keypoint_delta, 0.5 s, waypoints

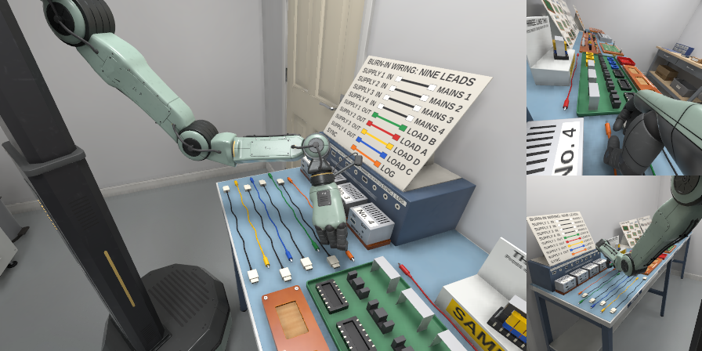R 198 518 484, 34 94 -6, -26 3 -97, 3, tips 22 41 129, 24 73 131, 8 52 90, -13 49 80. Base. Camera 547, -2 53 85, 100 4 0

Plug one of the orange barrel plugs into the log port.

R502499501499499478493497481t500500500i500500500m500500500r500500500 B500500500
